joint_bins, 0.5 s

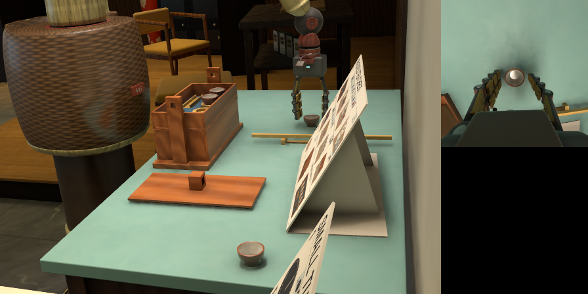R joints -29 52 41 55 0 32 -61, 607 326 823, 0 1 -100, 100 -1 0, 68. Torso joints 417. Base. Camera 1029 -1159 1313, -42 84 -35, 90 42 -9

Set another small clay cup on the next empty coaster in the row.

128 130 128 127 128 128 126 82 128 128 128 128
